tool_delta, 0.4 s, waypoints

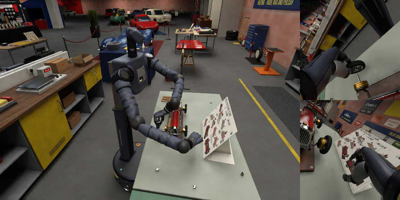R 283 804 838, 34 85 40, 57 -53 63, 35, tips 15 13 124, 14 81 126, 6 43 74, -10 40 66, -22 39 59. L 41 791 1014, -11 97 -21, 98 6 -19, 0, tips 15 -37 124, 16 -56 125, 6 -45 62, -10 -42 56, -22 -41 51. Base. Camera 892, -1 49 87, 100 3 0

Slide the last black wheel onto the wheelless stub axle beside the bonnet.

R500501500t500500500i500500500m500500500r500500499l501500499 L499502500499499500500t502486495i502513495m500500500r500500500l501500501 B500500500
